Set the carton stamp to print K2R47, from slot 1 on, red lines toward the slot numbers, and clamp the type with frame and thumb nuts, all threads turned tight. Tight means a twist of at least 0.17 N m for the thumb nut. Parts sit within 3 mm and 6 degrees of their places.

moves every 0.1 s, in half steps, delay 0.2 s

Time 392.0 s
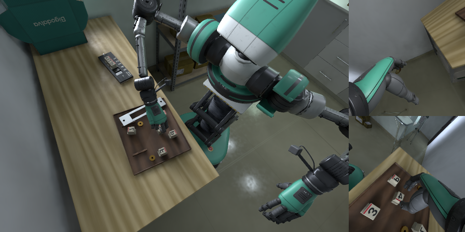C560 R499678339500600500553500415038t515520624i524573625m507573625r490541565l479539559e478598435 L602653258500600500572500569096t515512623i521394624m504394625r487393622l472396602e690624318

R500500500
hold
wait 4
R500514500
R499530498
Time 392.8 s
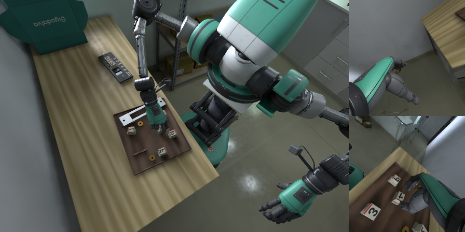C560 R499679339500600500553500415038t515520624i524573625m507573625r490541565l479539559e478599435 L602653258500600500572500569096t515512623i521394624m504394625r487393622l472396602e690624318

R499538498
R499538498t500503500i500497500m500497500
R500528500t500508500i500492500m500492500
R500516500t500504500i500497500m500497500
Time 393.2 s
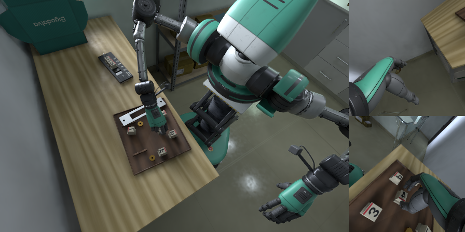C560 R499685339500600500553500415038t515520624i524573625m507573625r490541565l479539559e477600433 L602653258500600500572500569096t515512623i521394624m504394625r487393622l472396602e690624318

R501508502t500507499i500497499m499497499l500500499
Rt501514497i499495499m499495498r500500497l500500497
Rt502521494i499490498m499491497
Rr500500497
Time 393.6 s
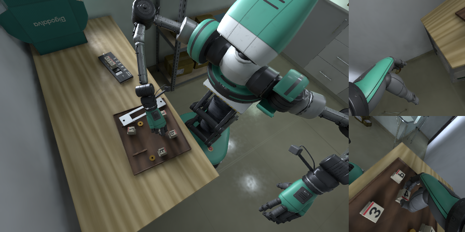C560 R499688339500600500553500415028t515525624i524568625m506568625r490541565l479539559e476602432 L602653258500600500572500569096t515512623i521394624m504394625r487393622l472396602e690624318

Rt502520494i499489497m500490497r500500497l501501498
Rl501501498
R500498500m500490497r500500497l501501498
R500482500r500500497l500500498
R498460501
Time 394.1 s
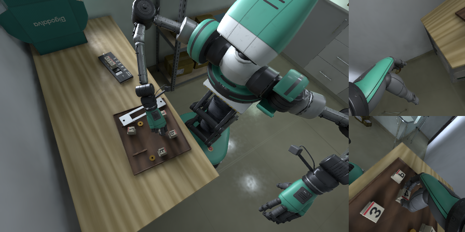C560 R499688339500600500553500415026t515527624i524567625m506568625r490541561l479540555e476602432 L602653258500600500572500569096t515512623i521394624m504394625r487393622l472396602e690624318

R491434512r499501498l500500498
R481420528500504500500e515478554
R460432557500512500500
R441456584502522499500r500501499l500501499
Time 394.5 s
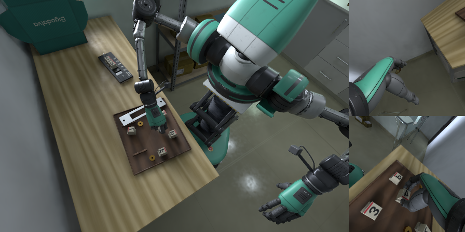C560 R498680340500600500553500415026t515527624i524567625m507568625r490541558l479540553e477600436 L602654258500600500572500569096t515512623i521394624m504394625r487393622l472396602e690624318

R431478597502534499500
R427492601500544500500
R428498600500546500500r500501499
R433500599502546499500
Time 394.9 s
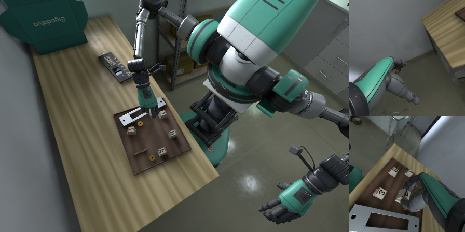C560 R487670356500600500538500408026t515527624i524567625m507568625r490542557l478541552e483604459 L602653258500600500572500569096t515512623i521394624m504394625r487393622l472396602e690624318

R431500597503546500500e567656562
R428502600503548500500e570622537
R425502602504550499500e568588528
R427500601503548500500e560562521
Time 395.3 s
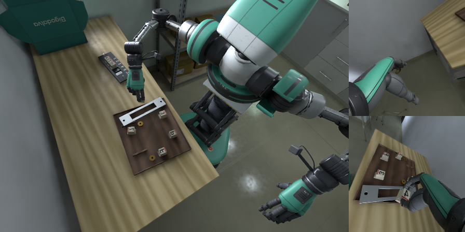C560 R472669377500600498505498400026t515527624i524567625m507568625r490543556l478542551e496636479 L602653258500600500572500569096t515512623i521394624m504394625r487393622l472396602e690624318

R428502602503548500500
R426502604503548500500
R425500602503548500500
R427500601503548500500
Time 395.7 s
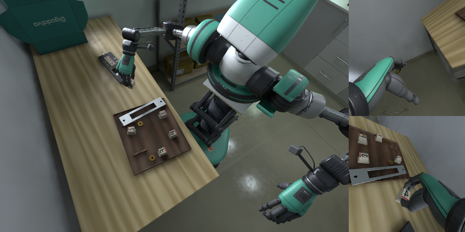C560 R457670399500600499469499405026t515527624i524567625m507568625r490543556l478542551e510652484 L602654258500600500572500569096t515512623i521394624m504394625r487393622l472396602e690624318

R427500601503546500500
R428502600503544500500e511496507
R433506593501534502500
R440510583501522502500
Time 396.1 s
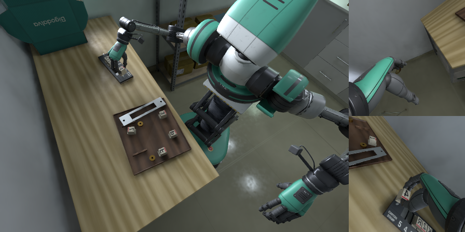C560 R441670421501600499438500421026t515527624i524567625m507568625r490543556l478542551e516657485 L602653258500600500572500569096t515512623i521394624m504394625r487393622l472396602e690624318

R457518559501512502500
R475522533
R490522516
R497516505
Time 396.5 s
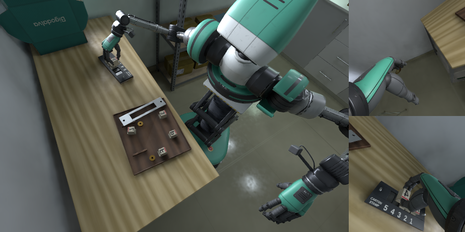C560 R430672438500600499425500434026t515527624i524567625m507568625r490543556l478542551e517656485 L602653258500600500572500569096t515512623i521394624m504394625r487393622l472396602e690624318

R498510501
R500504500
R500502500
hold
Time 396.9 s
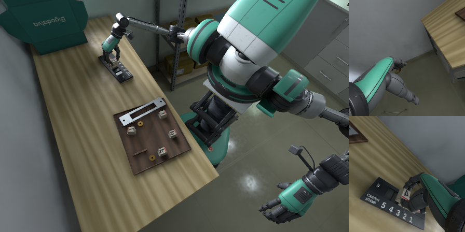C560 R428676440500600500425500434026t515527624i524567625m507568625r490543556l478542551e517657485 L602653258500600500572500569096t515512623i521394624m504394625r487393622l472396602e690624318

hold
hold
hold
R500512497500502500500
R499526496
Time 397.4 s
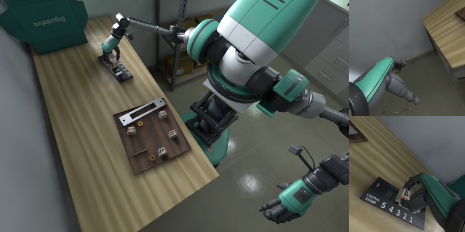C560 R428676440500600500425500434026t515527624i524567625m507568625r490543556l478542551e517657485 L602653258500600500572500569096t515512623i521394624m504394625r487393622l472396602e690624318

R498532497500502500500
R499530498
R500520500
R500514500
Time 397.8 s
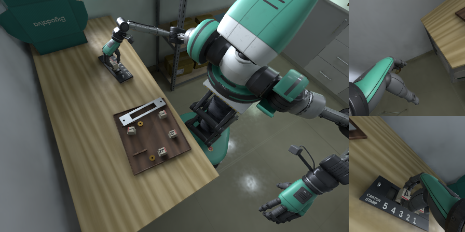C560 R428682439500600500424500435026t515527624i524567625m507568625r490543556l478542551e518659485 L602653258500600500572500569096t515512623i521394624m504394625r487393622l472396602e690624318

R500510500
R500508500
R500508500
R500510500
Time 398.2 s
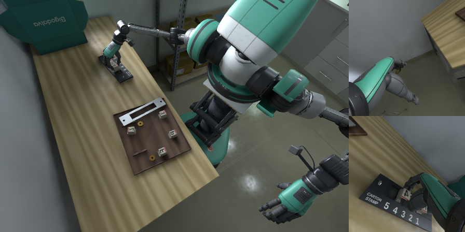C560 R428685439500600500424500435026t515527624i524567625m507568625r490543556l478542551e519660485 L602653258500600500572500569096t515512623i521394624m504394625r487393622l472396602e690624318

hold
R500504500
hold
hold
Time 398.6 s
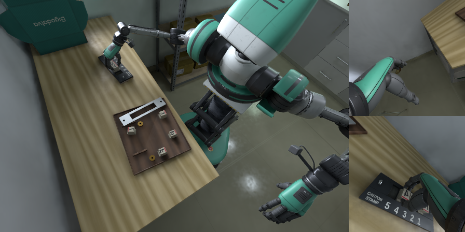C560 R428687439500600500424500435026t515527624i524567625m507568625r490543556l478542551e520660485 L602653258500600500572500569096t515512623i521394624m504394625r487393622l472396602e690624318

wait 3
Rt501510498i499494499m500495499
Rt500501500i500499500m500499500
Rt500499500i500501500m500501500
Rt500499500i500502500m500502500
Rt500499500i500502500m500502500
Rt500498500i500503500m500503500
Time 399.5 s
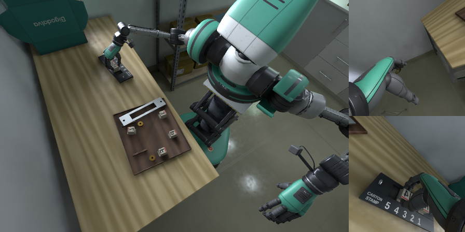C560 R428687439500600500424500435029t515524624i524569625m507569625r490543556l478542551e520660485 L602653258500600500572500569096t515512623i521394624m504394625r487393622l472396602e690624318

Rt500497500i500503500m500503500
Rt500497500r500499502l500499501
Rr500497503l501497503
Rr500498506l500498505
Rt500499500r500499504l500499503
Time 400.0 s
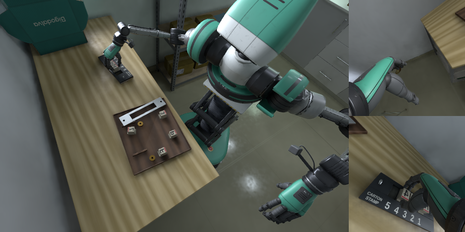C560 R428687439500600500424500435035t515522624i524572625m507573625r490542556l478541551e520660485 L602653258500600500572500569096t515512623i521394624m504394625r487393622l472396602e690624318

Rr500500503l500500502e499524483
R501500502r500500502l501500502e497542467
Rr500500502e495546461
Rr500500502e493544459
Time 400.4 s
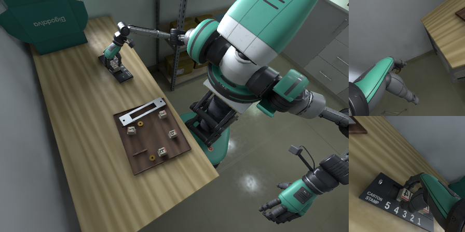C560 R428687439500600500424500435037t515521624i524573626m507573625r490540562l478539556e520662483 L602653258500600500572500569096t515512623i521394624m504394625r487393622l472396602e690624318

Rr500500502l500500502e491542456
R500496500r500500502e489532460
R500478500e489506486
R503454498
